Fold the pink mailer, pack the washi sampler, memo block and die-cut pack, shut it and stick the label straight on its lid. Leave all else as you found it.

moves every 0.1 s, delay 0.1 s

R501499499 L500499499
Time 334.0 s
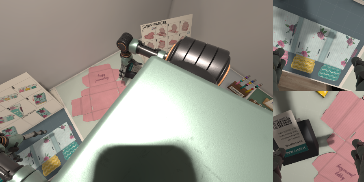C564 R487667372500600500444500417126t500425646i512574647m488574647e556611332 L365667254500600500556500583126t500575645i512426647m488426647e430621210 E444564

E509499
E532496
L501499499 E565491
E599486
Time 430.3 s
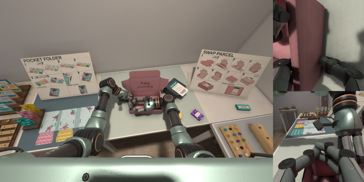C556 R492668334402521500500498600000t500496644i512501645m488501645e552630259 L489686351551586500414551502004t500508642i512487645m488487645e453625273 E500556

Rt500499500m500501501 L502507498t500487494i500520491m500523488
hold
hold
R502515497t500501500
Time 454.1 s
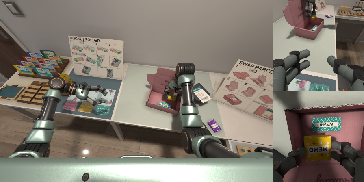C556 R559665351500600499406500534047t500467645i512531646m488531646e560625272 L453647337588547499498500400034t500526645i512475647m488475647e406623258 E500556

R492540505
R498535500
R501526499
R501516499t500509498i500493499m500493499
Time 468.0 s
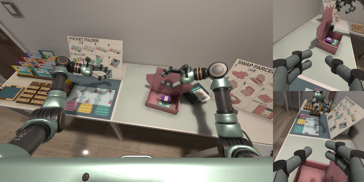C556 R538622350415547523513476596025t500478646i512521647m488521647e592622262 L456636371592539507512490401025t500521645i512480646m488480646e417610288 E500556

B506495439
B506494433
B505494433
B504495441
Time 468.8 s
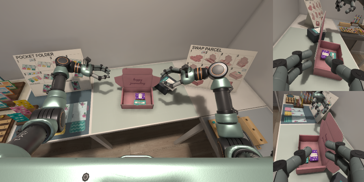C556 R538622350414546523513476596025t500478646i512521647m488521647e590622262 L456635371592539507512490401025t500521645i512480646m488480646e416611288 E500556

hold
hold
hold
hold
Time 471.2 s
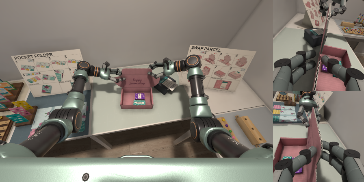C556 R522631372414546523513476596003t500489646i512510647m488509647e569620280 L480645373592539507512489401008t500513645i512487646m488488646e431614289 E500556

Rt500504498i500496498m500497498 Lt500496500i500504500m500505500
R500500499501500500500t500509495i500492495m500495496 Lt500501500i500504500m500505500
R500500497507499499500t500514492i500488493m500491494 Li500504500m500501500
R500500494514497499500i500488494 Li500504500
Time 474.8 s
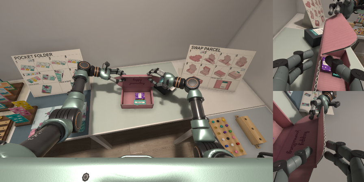C556 R522636366414522546494406533024t500479645i512522646m488519646e570629259 L480645373592539507512490401024t500522645i512481646m488481647e432614289 E500556

R507497495t500499500i500499500m500501500 L497497499i500498500
R519494489 L491495498
R526495489495502498500 L487494497500500501500
R526497494486504495500 L486495497500501502500
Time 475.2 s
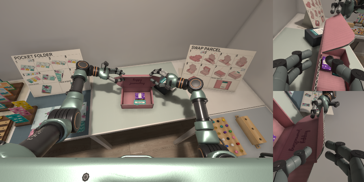C556 R527635363414522546494406534026t500478645i512521646m488520646e574629257 L478644373592539507512490401026t500522645i512479646m488479647e431614289 E500556

R522501501478506492500 L487497498501502505500
R516503507473507490500 L490500500501503508500
R513505510470508489500 L493501500501504510500
R512506511470509488500 L494501500501504510500
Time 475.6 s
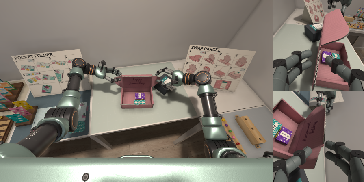C556 R535636364422547542488423563026t500478645i512521646m488520646e580627260 L473644373588547505510491401026t500522645i512479646m488479647e428613290 E500556

R512506511470509488500 L495502499501504510500
R513505511469509489500 L495502499502504511500
R512506511470508489500 L495502499502504511500
R513507512470508488500t500501500 L494502499501504511500
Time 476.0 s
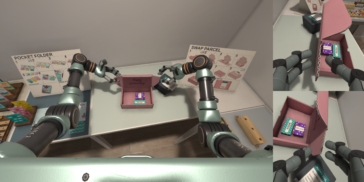C556 R541640369436573524489460591026t500478645i512521646m488520646e576621275 L470646373581559501505495400026t500522645i512479646m488479647e429611292 E500556

R508508511472508489500t500505500i500495500m500496500 L494503499501504510500
R503510509474508490500 L494503499501504510500
R494511505482505493500 L495502499501504511500
R485511501492502496500t500503499m500499500 L495501499501504511500t500499500m500501500
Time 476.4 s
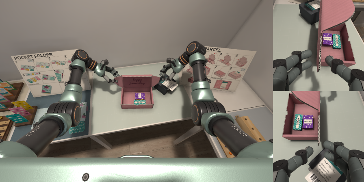C556 R544644372448586499496499600019t500482645i512517646m488518646e570609293 L468648372571570497500496400026t500522645i512479646m488479647e431609294 E500556

R483510499t500506498i500495499m500496499 L498501498501503511500t500495500i500504500m500505500
R487506498t500504500i500495500m500496500 L501500498501501511500
R491503499t500503501 L504499498500500512500t500495500i500504500m500505500
R493502499t500502502i500496501m500497501 L505499499500500513500t500495500i500504500m500505500
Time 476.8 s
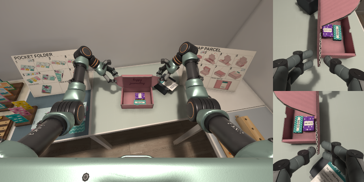C556 R539648373450587496497503600010t500487644i512513646m488514646e565606296 L467649373559581497497498400018t500518645i512482646m488483647e434609295 E500556

R494502499t500504501i500496501m500496501 L505499499500500509500t500495500i500504500m500505500
R496501499t500505500i500495500m500496500 L504500499500500504500t500495500i500504500m500505500
R497500499t500506500i500494500m500495500 Lt500495500i500504500m500505500
R497500499t500505500m500494500 L502500499t500495500i500504500m500505500
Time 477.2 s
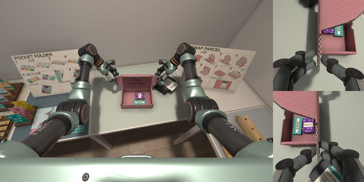C556 R536649373450587496497503600002t500490646i512509647m488510647e563607296 L468649372550587496498497400008t500512645i512486646m488488647e439609295 E500556

Rt500500499i500499499 L501500499t500495500i500504500m500505500
Rt500504498i500496498m500498499 Lt500495500i500504500m500505500
R499500497499503500500t500510495i500492496m500495497 L500499498500496500500t500501500i500505500m500501500
R499500495498508501500t500516493i500488495m500492495 L500500496499491500500t500501499
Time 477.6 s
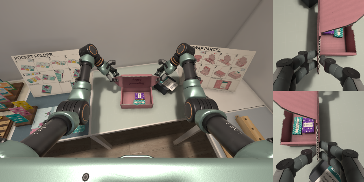C556 R536649373450587496497503600000t500491646i512508647m488508647e562607296 L469649373550587496498497400001t500509646i512490646m488492647e439609295 E500556

R499499493497515501500t500517492i500486494m500490495 L501500493497485499500i500505500
R499499490496521501500m500489495 L502500490495479499500t500494498i500501499m500505498
R498499489495526502500t500515493m500488495 L503499489495475498500t500488496i500504498m500509497
R496499488494529503500i500488495m500487494 L504499488495472497500t500483493i500507496m500514494
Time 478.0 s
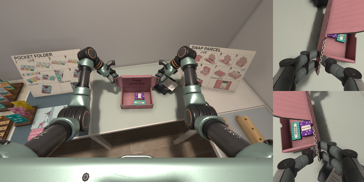C556 R535650370449586504521508598000t500493645i512506647m488509647e563612290 L469650370550586504522492403000t500509645i512493646m488491647e439613290 E500556

R495500489494530504500i500489495 L505499488494470496500i500509496m500516493
R493500489494530505500 L507500489494470495500
R492500490494529506500 L509500491495470494500m500517492
R490501491494529507500 L511500492495471492500
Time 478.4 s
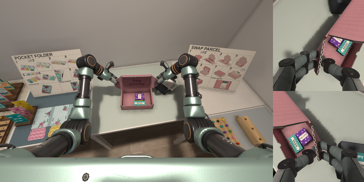C556 R534649367450584519558517579000t500493645i512506647m488509646e563620280 L470649367550585519559483421000t500507645i512493646m488491647e440621280 E500556

R490501493494529509500 L512501493495471490500m500516493
R490501494495528510500 L512501494495472489500
R489501495496527511500 L512501495496473489500
R489501496498527511500 L512501496498474489500
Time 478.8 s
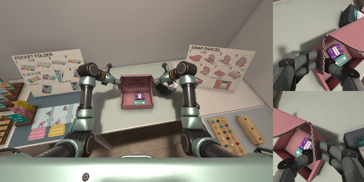C556 R531649365450580533582531548000t500492646i512507647m488508646e559626271 L474649365549580534583469453000t500508646i512492646m488492647e444627270 E500556

R490501497499524510500 L511501496499476490500i500510495m500514494
R490501497500522509500t500516491m500489496 L511501497500478490500
R492504494505515508500 L509504495505485492500
R495509489512507505500 L506509490513494494500
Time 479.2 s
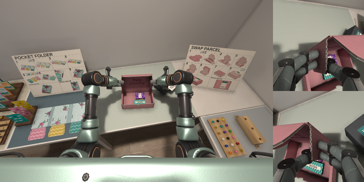C556 R527650364455574549589542519000t500491646i512507647m488509646e553629261 L477650364545574550589458482000t500509646i512493646m488491647e450630260 E500556

R497512484518501503500 L504512484518499496500
R497514482521499502500 L504514482521500496500
R497515484521498501500 L503516484521502498500t500483491i500508497m500515495
R498516486521497500500 L502518486521503502500
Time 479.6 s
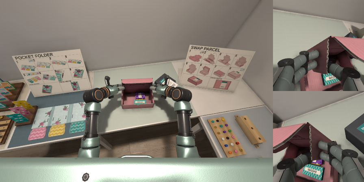C556 R527653359455558568589537527000t500491646i512507647m488509646e550633244 L477653359545557569589461474001t500510646i512493645m488490646e453632243 E500556

R498517487522496499500 L502519487521504503500
R499518487522495498500 L502520487522504503500
R499517489520496498500 L501520489520504502500
R499517491519497499500 L501520491518503502500
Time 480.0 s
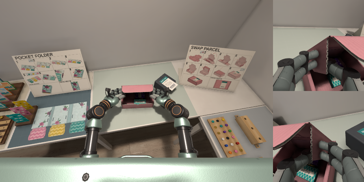C556 R527659354454536581589524540000t500491646i512508646m488509646e552633228 L477658353545536582589477461000t500509646i512492646m488491647e452632228 E500556

R498516494517498499500 L501519494516503501500
R498515495515498500500 L502518495514502500500
R499511497511499500500 L501515496511502500500
hold
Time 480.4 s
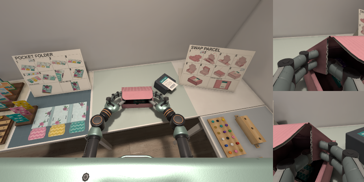C556 R527665351453517587588513545000t500492646i512508646m488509646e554632224 L477664351545518587589488456000t500509646i512492646m488491647e450632223 E500556

hold
R498500501500498500500
hold
hold
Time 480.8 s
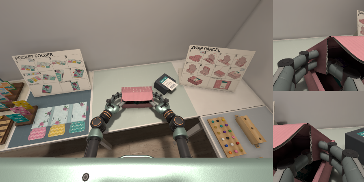C556 R528665350454515587589512545000t500492646i512507646m488509646e554632224 L477664350546515588589489456000t500509646i512492646m488491647e449632223 E500556

Lt500491496i500504498m500508497
Lt500499500i500501500m500501500
Lt500502500i500498500m500499500
Lt500503500i500497500m500497500
L501502501500501500500t500503499i500496500m500496500
Lt500508499i500492500m500493499
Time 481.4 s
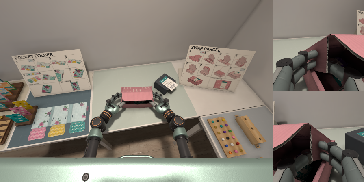C556 R528665350453515587588512545000t500492646i512507646m488509646e554632224 L477665350546516587589489455006t500512646i512490646m488488647e449632223 E500556

Lt500512499i500485500m500487499
Rt500517491i500489496 Lt500510500i500485501m500487499
L500500499i500493501m500493500
Li500499501m500499500
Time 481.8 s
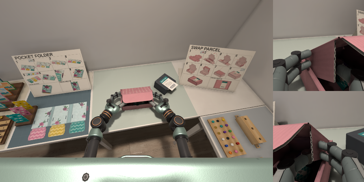C556 R527665351453515587588512546000t500492646i512506646m488508646e554632224 L477665350547515587588489455029t500522645i512476646m488476646e449632224 E500556

L500500496i500502500
L500499492i500502500m500502500
L500499486
L500499481
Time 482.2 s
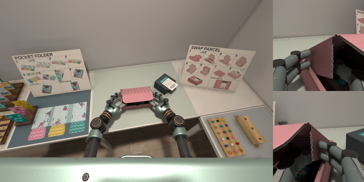C556 R527665351453515587588512546000t500492646i512506646m488508646e554632224 L477665348547516587588489455029t500523646i512477647m488477646e449631222 E500556

L498500478
L495500477
L488499479t500508500i500492500m500492500
L477496482t500517500i500483500m500483500
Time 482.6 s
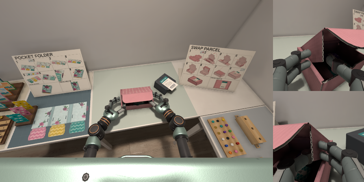C556 R527665351453515587588512546000t500491646i512506646m488508646e554632224 L476666339547516587588489455029t500524646i512478647m488477646e449630215 E500556

L472492487499502501500t500524500i500476500m500476500
L474488494498506502500t500524500i500475500m500476500
L483486501498512504500
L491486505497518506500
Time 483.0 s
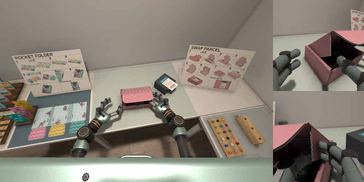C556 R527665351453515587588511546000t500492646i512506646m488508646e554632224 L466662335552518584586490449078t500548646i512453647m488453647e436628210 E500556

L498488507495521508500
L502488508494522509500
Rt500518491i500491497 L504487508494522509500
L504486509495522509500
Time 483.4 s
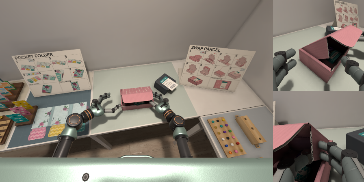C556 R527665351453515587588511546000t500492646i512506646m488508646e555632224 L466658338571530563568495427089t500554646i512447647m488448647e421629220 E500556

L504487509495522508500
L505486509495522508500
L505486509494523509500
L506487509494522509500
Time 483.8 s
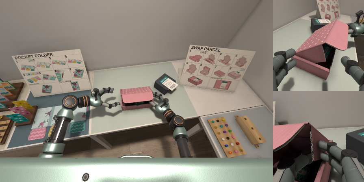C556 R527665351453516587588511546000t500492646i512507647m488508646e555632224 L468653341582543537543495410089t500554646i512447647m488448647e416629238 E500556

L507487509494522509500
L508489507495523509500
L513491507496520507500
L521492508497514505500
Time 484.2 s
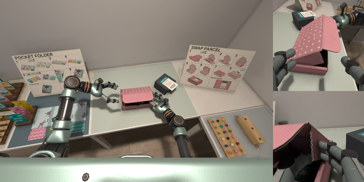C556 R527665350453516587588511546000t500492646i512507647m488508646e555632224 L470648344583555506513492401089t500554646i512447647m488448647e421628259 E500556

L530496508498508504500
L536501507499503502500
L537504507
L533505506
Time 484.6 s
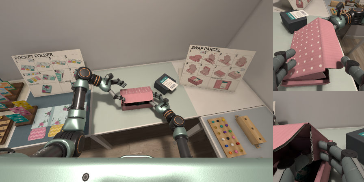C556 R527665350453515587588512546000t500492646i512506647m488508646e554632224 L483648347581559496503489401089t500554646i512447647m488448647e434626270 E500556

L530505505
L525505503
L519505502
L515504501
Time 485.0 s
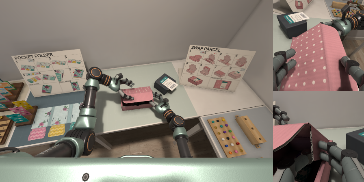C556 R527665350453515587588512546000t500492646i512506647m488508646e554632224 L494650349581559496503489401089t500554646i512447647m488448647e444626272 E500556

L509502500
L504501500
hold
Lt500500499
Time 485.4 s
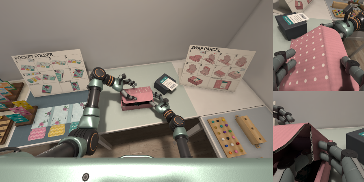C556 R527665350453515587588512546000t500492646i512506647m488508646e554632224 L498651350581559496503489401090t500554646i512447647m488448647e448625273 E500556

hold
Rt500525485i500485493m500484493 L500501497500499500500t500494500i500505500m500505500
Rt500530480i500480490m500480490 L500504494501496500500
Rt500531479m500479490 L499506492501494500500m500505500
L499507491501494500500i500504500m500503500
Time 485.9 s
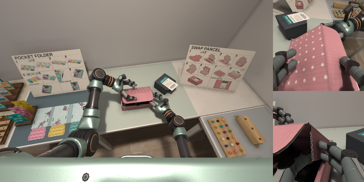C556 R527665350453515587588512546000t500492646i512506647m488508646e554632224 L498652349581559498506489401084t500551645i512450647m488451646e448626270 E500556

R500499499t500516492i500490496m500489496 L500506493500495500500m500502500
Rt500499500i500500501m500499500 L500503496t500503500i500501500m500501500
Rt500498500i500502500m500501500 Lt500497500i500503500m500504500
Rt500497500i500503500m500503500 L500500499501500500500m500504500
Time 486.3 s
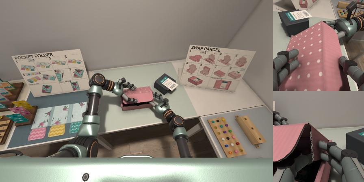C556 R527665350453516587588511546000t500491646i512506647m488508646e554632224 L497655347581559504512489401079t500549646i512453647m488453646e448628265 E500556

Rt500497499i500504499m500504499 Lt500494500i500505500m500506500
Rt500493499i500509500m500509500 Lt500494500i500505500m500506500
Rt500488499i500514500m500514500 Lm500507500
Ri500512500m500510501 Lt500495500i500503500
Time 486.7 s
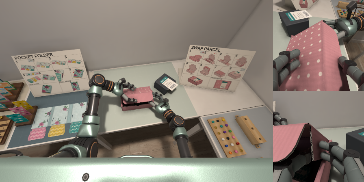C556 R527665350452516587588512546008t500487646i512510646m488512646e554632224 L497655346581559504512490401074t500548646i512457647m488455646e448628265 E500556

Lt500495500i500503500m500507500
Lt500495500m500508500
R500499497
R501499492 Lt500497500m500506500
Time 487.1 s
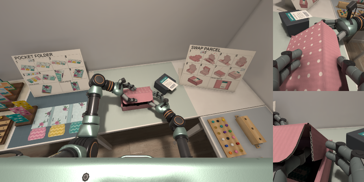C556 R527665350452516587588512546028t500477645i512522646m488522646e554632224 L497655346581559505512490401070t500545646i512461647m488456647e448628265 E500556

R502499486 Lt500499500i500499500
R504499481 Lm500505500
R509499477t500504500i500495500m500495500 Li500498500m500504500
R516500473 Lt500499500
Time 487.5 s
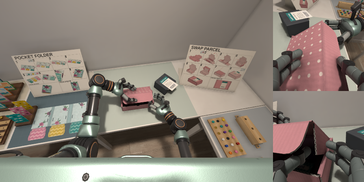C556 R528665345452516587588512546029t500476645i512522646m488522646e555631219 L497655346581559505512491401070t500545646i512461647m488456647e448628265 E500556

R526497478501499499500t500504500 Lt500500499
R536491492502498498500t500504500i500496500m500496500 Lt500501500i500499500
R534489504506495492500t500502500i500498500m500498500
R521490510511489484500t500511496i500492497m500491497
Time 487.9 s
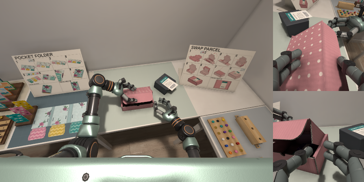C556 R538664338451515586587510548020t500481645i512517646m488517646e566629212 L497655347581558505512491401071t500546645i512459647m488456647e448629265 E500556

R508492513514485478500t500502499i500498499m500498499 Lt500499500i500499500m500503500
R502491515516483476500t500511496i500491497m500491497
R499491516516483476500t500497503i500502502m500503502
R499490516516483476500t500503500i500498500m500498500
